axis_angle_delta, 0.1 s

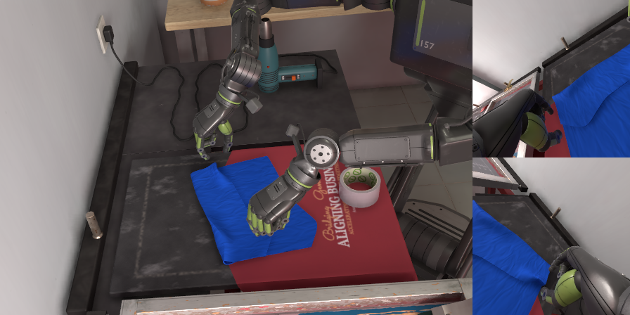R 521 -349 76, -4 1 -100, 90 -44 -4, 20, tips 15 22 124, 16 71 125, 6 43 74, -10 40 66, -21 39 59. L 623 -88 78, 3 -1 -100, -88 48 -3, 21, tips 15 -22 124, 15 -72 126, 6 -43 74, -10 -40 66, -22 -39 60. Camera 1164 428 946, -50 -55 -66, -68 72 -8

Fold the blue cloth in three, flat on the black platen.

right position: -0.3 0.2 0.6; rotation: -0.10 0.98 -0.17 0.1; thumb: 0.0 0.0 0.0; index: 0.0 0.0 0.0; middle: 0.0 0.0 0.0; ring: 0.0 0.0 0.0; little: 0.0 0.0 0.0
left position: -0.3 0.2 0.6; rotation: 0.13 0.95 -0.28 0.2; gripper: 2.1; thumb: 0.0 0.1 0.0; index: 0.0 0.0 0.0; middle: 0.0 0.0 0.0; ring: 0.0 0.0 -0.1; little: 0.0 0.0 -0.1
